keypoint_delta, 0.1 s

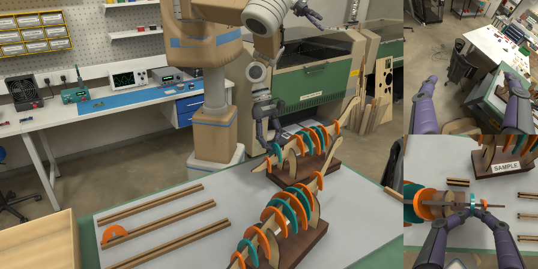R 198 459 724, 17 89 -41, -89 -4 -46, 0, tips 0 -7 145, 0 9 146. L 531 182 1308, 61 52 -60, -42 -43 -80, 126, tips 0 75 146, 0 -74 147. Base. Camera 619, -3 49 87, 100 6 0

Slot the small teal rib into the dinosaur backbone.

R500505501504501501496500497t500522486i500466477 L500500500500500500500500500 B500500500
